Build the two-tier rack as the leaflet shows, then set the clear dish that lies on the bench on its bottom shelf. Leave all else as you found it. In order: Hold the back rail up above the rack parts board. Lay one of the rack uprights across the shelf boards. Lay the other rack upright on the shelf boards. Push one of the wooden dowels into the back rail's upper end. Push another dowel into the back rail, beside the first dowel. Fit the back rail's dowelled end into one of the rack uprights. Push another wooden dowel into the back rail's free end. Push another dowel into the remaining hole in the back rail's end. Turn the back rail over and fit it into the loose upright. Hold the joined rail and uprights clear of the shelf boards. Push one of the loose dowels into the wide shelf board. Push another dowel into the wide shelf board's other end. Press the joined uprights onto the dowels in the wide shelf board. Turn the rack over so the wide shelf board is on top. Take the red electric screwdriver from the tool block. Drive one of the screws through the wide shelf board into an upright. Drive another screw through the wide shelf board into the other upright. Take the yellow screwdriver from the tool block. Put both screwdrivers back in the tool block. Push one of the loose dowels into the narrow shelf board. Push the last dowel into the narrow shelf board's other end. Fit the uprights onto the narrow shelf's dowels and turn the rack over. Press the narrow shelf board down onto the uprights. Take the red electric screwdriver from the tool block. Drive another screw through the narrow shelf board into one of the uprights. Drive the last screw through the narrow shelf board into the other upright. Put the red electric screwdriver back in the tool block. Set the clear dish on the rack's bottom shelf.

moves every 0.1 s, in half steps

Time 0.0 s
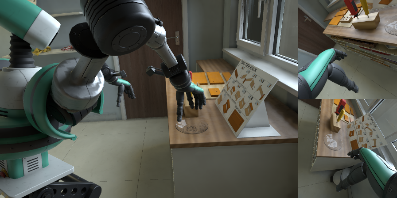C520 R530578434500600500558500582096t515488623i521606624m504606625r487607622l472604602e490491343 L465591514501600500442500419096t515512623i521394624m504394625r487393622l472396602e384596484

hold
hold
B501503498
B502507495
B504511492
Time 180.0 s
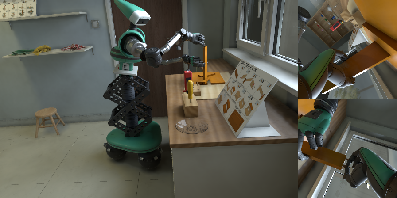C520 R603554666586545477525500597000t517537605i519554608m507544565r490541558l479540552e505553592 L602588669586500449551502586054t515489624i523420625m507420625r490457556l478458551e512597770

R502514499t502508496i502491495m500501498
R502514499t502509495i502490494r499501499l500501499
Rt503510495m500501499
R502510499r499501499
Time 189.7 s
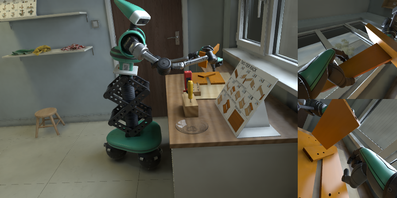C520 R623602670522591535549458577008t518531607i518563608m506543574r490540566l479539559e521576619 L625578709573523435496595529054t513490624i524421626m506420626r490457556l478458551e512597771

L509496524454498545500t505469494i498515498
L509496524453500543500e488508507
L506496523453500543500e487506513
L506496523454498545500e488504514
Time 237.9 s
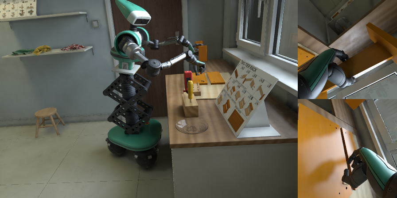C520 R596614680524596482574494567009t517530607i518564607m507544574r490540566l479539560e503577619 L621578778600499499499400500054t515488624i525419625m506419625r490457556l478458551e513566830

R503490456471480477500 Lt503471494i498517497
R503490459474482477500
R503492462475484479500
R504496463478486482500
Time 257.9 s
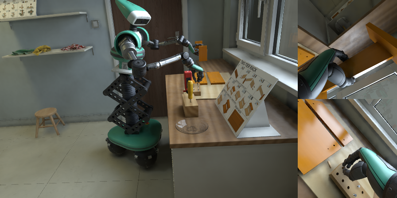C520 R581612640500600500598500518007t514535624i524556626m506558625r490541563l479539558e480571601 L621578778600499499499400500054t515488624i523420625m507419625r490457556l478458551e513566830

Ri500505500r500500502
Ri500503500r500500502
R499498498t501500501
Rr500499501
Rt501499501i500503501m500499500
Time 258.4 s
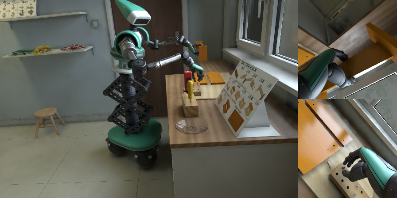C520 R581611640500600500598500518013t515532624i524561625m506561625r490541565l479539559e480571600 L621578778600499499499400500054t515488624i523420625m507419625r490457556l478458551e513566830

Rt500489502i499515503m499492494
Rt500473502i497530502m499482474
Rt500462499i494536498m500484459
Rt500467496i495528496m501493464
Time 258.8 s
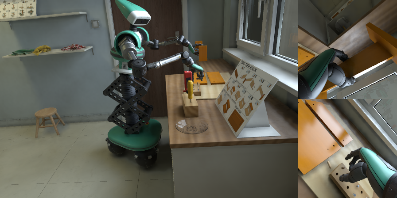C520 R581611640500600500598500518045t515507627i521591628m505542597r490540566l479539559e480571600 L621578778600499499499400500054t515488624i523420625m507419625r490457556l478458551e513566830

Rt500481496i494515496m501501477
Lt503470494
hold
hold
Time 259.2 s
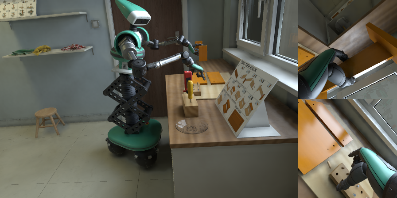C520 R581611640500600500598500518070t515488623i515603625m506543575r490540566l479539559e480571600 L621578778600499499499400500054t515488624i523420625m507419625r490457556l478458551e513566830

Rt500506502i500498501
Rt500512502i500492501
Rt500515501i500488501
Ri500489500
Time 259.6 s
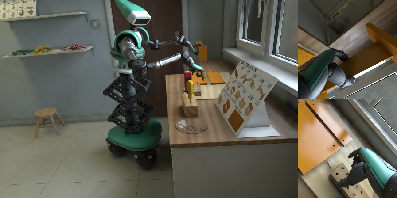C520 R581611640500600500598500518054t515500625i515594626m506543574r490540566l479539559e480571600 L621578778600499499499400500054t515488624i523420625m507419625r490457556l478458551e513566830

Rt500508499i500490499
Rt500510500i500490500
Rt500513500i500489500
Rt500511500i500488500
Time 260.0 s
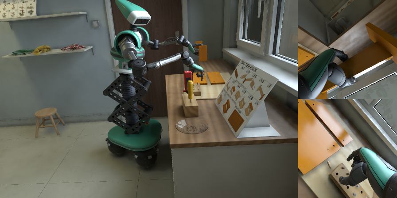C520 R581611640500600500598500518035t515512625i515580626m506543574r490540566l479539559e480571600 L621578778600499499499400500054t515488624i523420625m507419625r490457556l478458551e513566830

Rt500509500i500488500
Rt500509500i500488500
Rt500509500i500494500
Rt500502499i500495499
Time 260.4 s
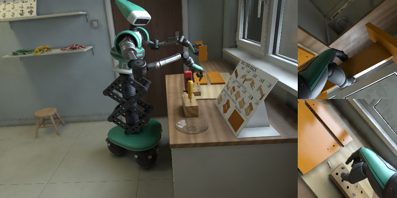C520 R581611640500600500598500518016t515524625i515567626m506543574r490540566l479539559e480571600 L621578778600499499499400500054t515488624i523420625m507419625r490457556l478458551e513566830

Rt502518495i503480494m500500498r500500498l500500498
Rt500503500i500499500m500501500r500500501l500501500
Rt501511497i501491497m500500499r500500499l500500499
Rt499495502i498509502m500500501r500500501l500500501
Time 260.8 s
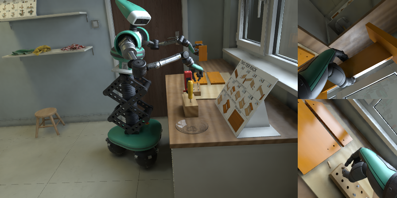C520 R581611640500600500598500518003t516533623i516558624m506544574r490540565l479539559e480571600 L621578778600499499499400500054t515488624i523420625m507419625r490457556l478458551e513566830

hold
hold
R503506500
R508514501
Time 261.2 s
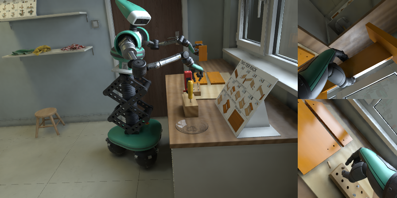C520 R582611640500600500598500518009t515530624i515563625m506544574r490540566l478539559e481571601 L621578778600499499499400500054t515488624i523420625m507419625r490457556l478458551e513566830

R506516501
R501514502
R500512500
R500508500
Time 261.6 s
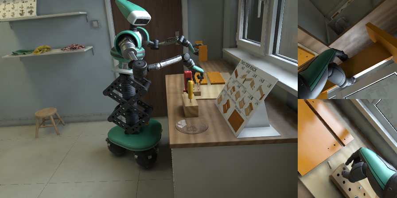C520 R583615640500600500598500519010t515529624i515564625m506544574r490540566l478539559e481572602 L621578778600499499499400500054t515488624i523420625m507419625r490457556l478458551e513566830

R499504498
hold
R499500498
Rt500503500i500499501
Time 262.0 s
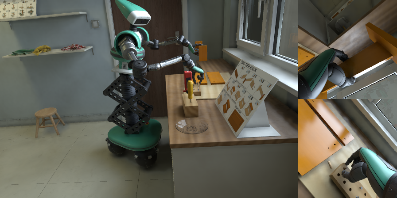C520 R583616640500600500598500519010t515529624i515564625m506544574r490540566l478539559e481573602 L621578778600499499499400500054t515488624i523420625m507419625r490457556l478458551e513566830

Rt500505500i500497501
Rt500505500i501496500
Rt500505500i501493500
Rt500505500i500498499 Li499516498m498516497
